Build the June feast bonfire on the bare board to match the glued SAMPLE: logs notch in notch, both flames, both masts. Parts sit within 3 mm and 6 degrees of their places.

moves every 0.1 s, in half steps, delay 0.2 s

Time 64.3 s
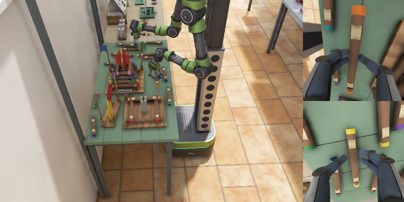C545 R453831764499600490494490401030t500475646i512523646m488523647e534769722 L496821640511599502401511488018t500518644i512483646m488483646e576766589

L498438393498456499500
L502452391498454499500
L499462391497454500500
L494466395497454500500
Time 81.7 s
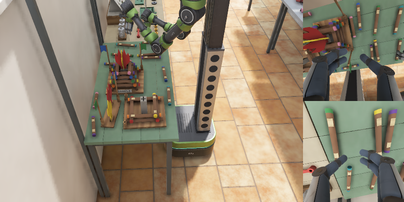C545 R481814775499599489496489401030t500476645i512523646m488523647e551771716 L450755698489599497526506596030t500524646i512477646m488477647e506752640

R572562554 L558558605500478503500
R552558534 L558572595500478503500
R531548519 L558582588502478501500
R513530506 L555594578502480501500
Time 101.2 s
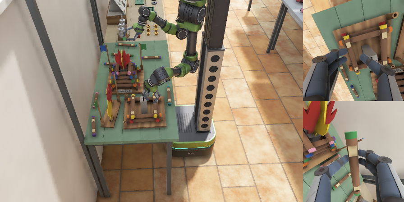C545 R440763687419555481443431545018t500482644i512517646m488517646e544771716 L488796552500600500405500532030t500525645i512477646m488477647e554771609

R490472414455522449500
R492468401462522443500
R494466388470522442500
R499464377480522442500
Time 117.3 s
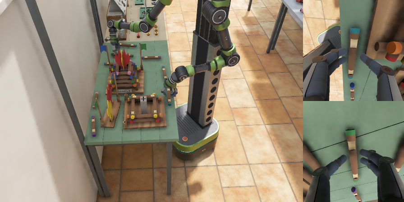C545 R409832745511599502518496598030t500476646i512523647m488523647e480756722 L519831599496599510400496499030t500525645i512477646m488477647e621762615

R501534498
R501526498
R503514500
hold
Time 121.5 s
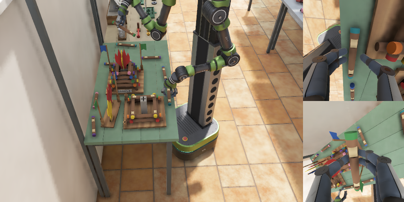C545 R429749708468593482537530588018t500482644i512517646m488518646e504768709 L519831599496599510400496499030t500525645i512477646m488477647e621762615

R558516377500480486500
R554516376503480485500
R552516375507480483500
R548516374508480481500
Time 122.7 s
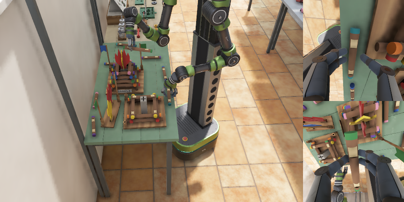C545 R455758641502599490511510599018t500482644i512517646m488518646e507769689 L519831598496599510400496499030t500525645i512477646m488477647e621762615

R519516363516488492500
R516516364508492496500
R513516364502494497500
R509518367
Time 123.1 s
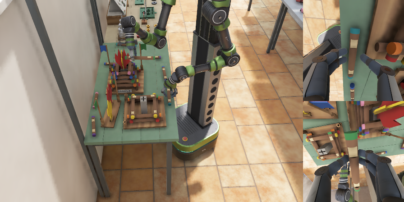C545 R459761617509600502503497600018t500482644i512517646m488518646e500764675 L519831598496599510400496499030t500525645i512477646m488477647e621762615

R508524368497496500500t500519492i500482492
R507530370
R506540371
R504548373499498502500
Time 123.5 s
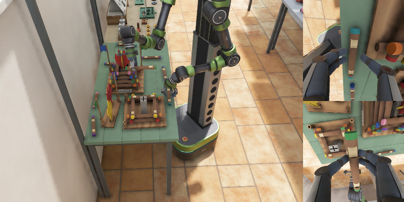C545 R461764593511599505499495600018t500482644i512517646m488517646e498759663 L519831598496599510400496499030t500525645i512477646m488477647e621762615

R504560380
R506572389497496500500
R503588402
R501600415
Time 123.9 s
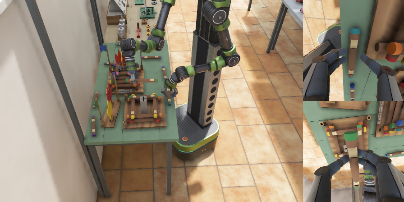C545 R463773570511599505498495600018t500482644i512517646m488517646e497753652 L519831598496599510400496499030t500525645i512477646m488477647e621762615

R501612432
R501620447498498503500
R500620466
R497608480
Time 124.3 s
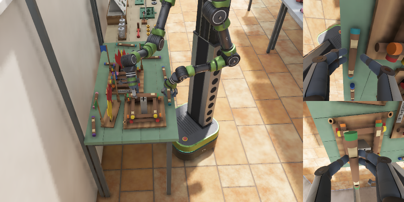C545 R464789554511599505496495600018t500482644i512517646m488517646e497748644 L519831598496599510400496499030t500525645i512477646m488477647e621762615

R497588493
R497562500
R498536503
hold
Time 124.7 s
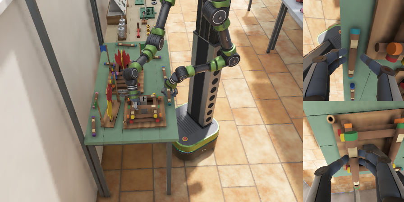C545 R464809549510599505495495600018t500482644i512517646m488517646e496745641 L519831598496599510400496499030t500525645i512477646m488477647e621762615

hold
hold
hold
hold
hold
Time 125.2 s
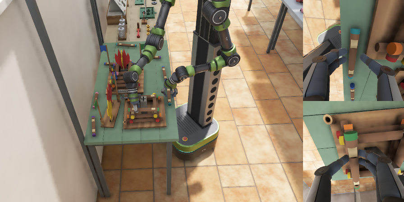C545 R464814549509599504495496600018t500482644i512517646m488517646e496745641 L519831598496599510400496499030t500525645i512477646m488477647e621762615

hold
hold
R499498504
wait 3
R501506506499502494500 L502500501
R500514510500502490500 L503502500
R499522512501502488500 L503510500
R500524510500500490500t500515495i500486495m500486495 L502520501
R500524507t500505499i500495499m500495499 L500532503501500498500
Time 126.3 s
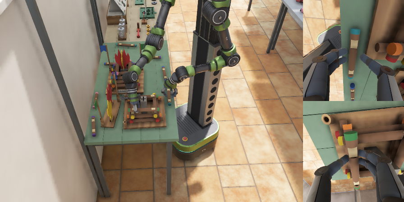C545 R464815549512599504496496600018t500482644i512517646m488517646e495745641 L519831598496599510400496499030t500525645i512477646m488477647e621762615

R502520504t500499500i500501500m500501500 L501540506
R500512503t500498500i500502500m500502500 L501536506
R502502501t500497500i500503500m500503500 L502528504t500496500i500504500m500505500
R500484503i500503500m500503500 L500516503t500495500i500505500
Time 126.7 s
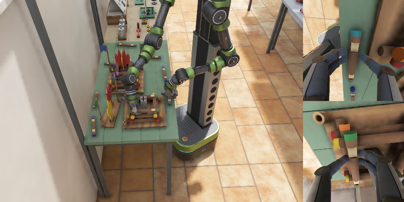C545 R463820550516599504496496600020t500481645i512518647m488518647e493743640 L519836598497599511400497499030t500525645i512477646m488477647e620763615

R502466504t500499500 L499506502t500495500m500505500
R501436506t500499500i500502500m500502500 L499502502t500495500i500505500m500505500
R501410506t500499500i500502500 Lt500501500m500501500
R499386512t500498500m500501500 L499502502t500501500i500505500
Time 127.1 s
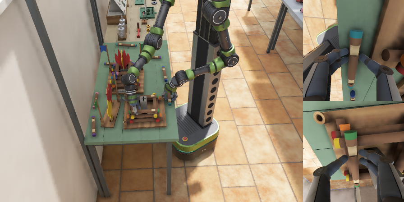C545 R463818550516599504496497600026t500478645i512521647m488521647e494743640 L520839598497599511400497499023t500521645i512480646m488481647e620763615

R501376520502502501500m500501500 Lt500491497i500505498m500508497
R500370534 L499498502t500481493i500510496m500514495
R500374549502502501500 L499494502t500475489i500516494m500519493
R500382569503502502500 L499482502i500516494
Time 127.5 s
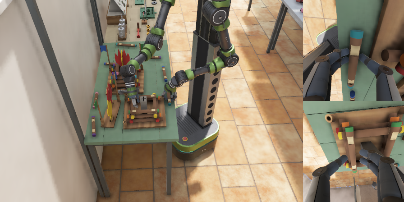C545 R463800552516599504496497600029t500476645i512523647m488523647e495747643 L519839598497599511400497499021t500520646i512482646m488482647e619763615

R501394584503502502500 L499468502i500517494m500519492
R502414604503502502500 L495444497m500520492
R500432618503504502500 L488424486t500479491
R499454629503504502500 L473412466500498500500
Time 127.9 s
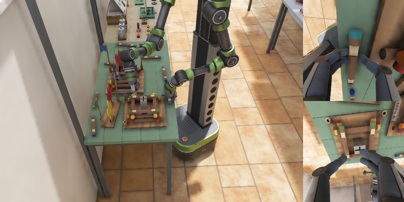C545 R463779562514599504498496600030t500476645i512523647m488523647e496751648 L519837598497599511400497499018t500517644i512482646m488482647e620763615

R498472634503502502500 L459410447
R499490636503502502500 L448416429
R499502636505502503500 L440424418498498499500
R500514638505504503500 L435434412
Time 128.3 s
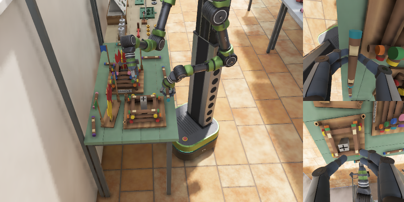C545 R463769586512599505500495600030t500476645i512523647m488523647e499760663 L514821591497599511400497498018t500517644i512482646m488482647e612766617

R501522636505504503500 L434442409499498502500
R500528635505504503500 L434450406499498502500
R500530635504502505500 L436456408
R495532634504502505500 L443470418498498499500
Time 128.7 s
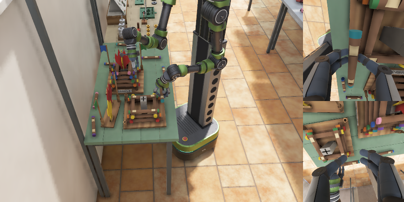C545 R462771610510599506503494600030t500476645i512523647m488523647e505766678 L502810576496599511400497497018t500517644i512482646m488482647e594770611

R494534633504504505500 L451486434
R492534632 L469506458500498500500
R491532633505504503500 L483520478
R488530634504504505500 L496518492
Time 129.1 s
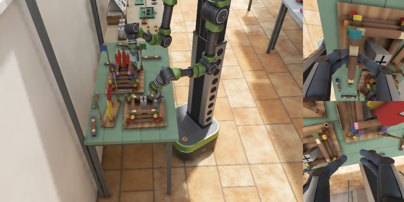C545 R461777633507599507505492600030t500476645i512523647m488523647e515770692 L492806561497599511400497496018t500517644i512482646m488482647e581771603

R487530633504504505500 L501510498
R483532630504504505500
R482532629504504505500
R477532629505504506500
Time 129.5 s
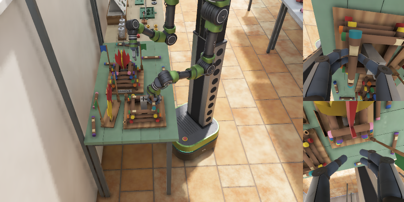C545 R459783657505600508508491599030t500476645i512523647m488523647e526771699 L491808560496599511400497496018t500517644i512482646m488482647e580771603

R474532629504506508500
R472532630505508511500
R472532630504508512500
R469532630505508513500
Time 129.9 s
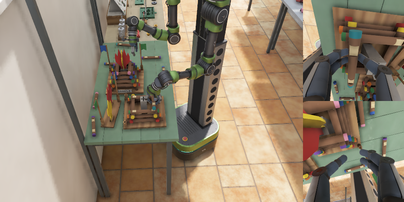C545 R455788677502600510511490599030t500476645i512523647m488523647e531771699 L491809560496599511400497495018t500517644i512482646m488482647e580771603

R467534629506508512500
R463532628507508510500
R460532626507508510500
R457532626509506509500
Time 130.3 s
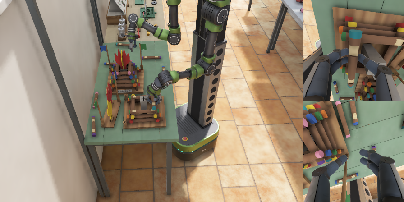C545 R449794699495599511516490598030t500476645i512523647m488523647e533770697 L491809560496599511400497495018t500517644i512482646m488482647e580771603

R455532625508506506500
R452532626508504503500
R451530624506502502500
R451532624506502499500
